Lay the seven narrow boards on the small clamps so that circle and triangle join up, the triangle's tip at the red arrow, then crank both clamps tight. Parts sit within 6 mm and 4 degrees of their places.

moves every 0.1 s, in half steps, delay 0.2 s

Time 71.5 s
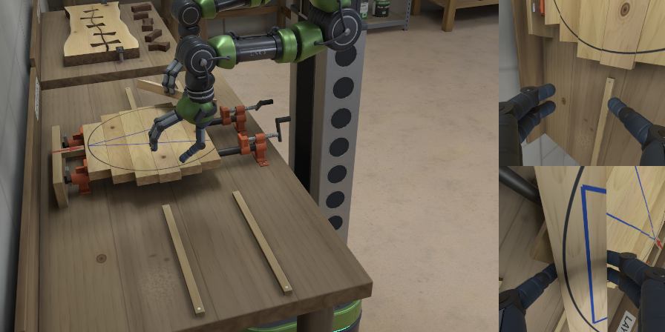C531 R446668630464583458448444435049t500466645i512532646m488533646e524592692 L450660526439577482573564524063t500540645i512460646m488460647e547600572

R583498420498546499500 L499502491497500503500
R586500417498546499500
R589498416499546497500
R586500419501546496500
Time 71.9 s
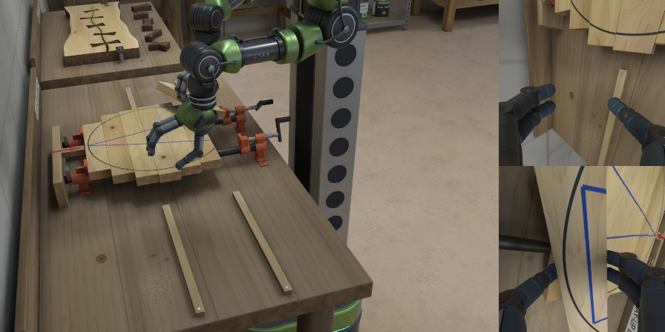C531 R457668618454583467434444451049t500466645i512532646m488533646e502594704 L450660523436574480571567523063t500540645i512460646m488460647e547600573

R583498422502544492500
R565500437508536482500
R547500452512526470500 L502498501
R524510472513516460500
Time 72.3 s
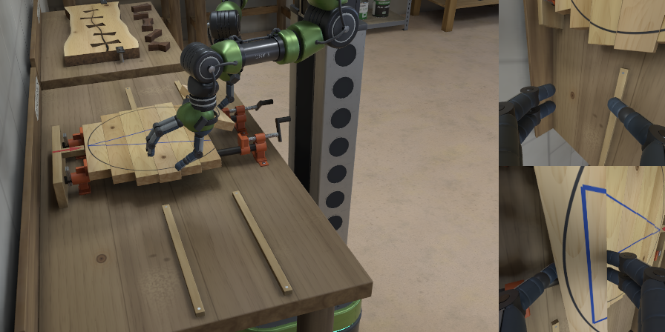C531 R470668606449584480423445468049t500466645i512532646m488533646e487599694 L450660522436574480571567522063t500540645i512460646m488460647e547600573

R509524486514508456500
R500536494513504454500
R497542497512502456500
R496538499509500465500
